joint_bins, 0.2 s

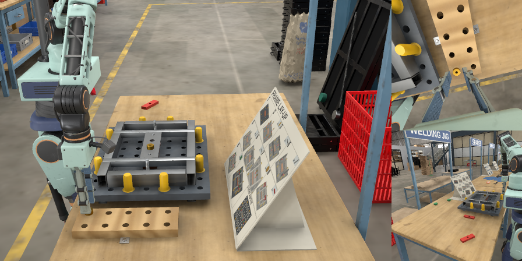R joints 59 55 -22 89 28 42 -94, 180 -531 884, 0 0 -100, -1 -100 0, 36. Torso joints 450. Base. Camera 465 -1492 1523, 0 91 -42, 100 -1 -2

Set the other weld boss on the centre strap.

130 132 131 127 129 124 126 67 128 128 128 128
